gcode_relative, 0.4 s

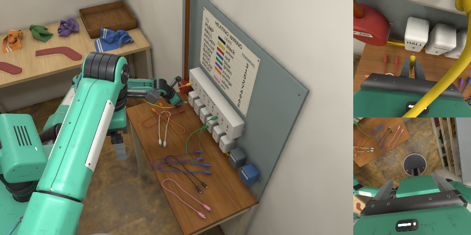R 347 5 1533, 0 0 -100, 0 -100 0, 110. L 626 664 956, 60 17 -78, 27 -96 0, 14. Base. Camera 417 -467 2110, 10 66 -74, 99 -16 -1

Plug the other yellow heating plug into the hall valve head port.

T1 G91 G1 X-0.2 Y-0.2 Z0.1
T2 G91 G1 X18.6 Y6.0 Z1.7 A-0.3 B0.7 C-0.1 S0.0
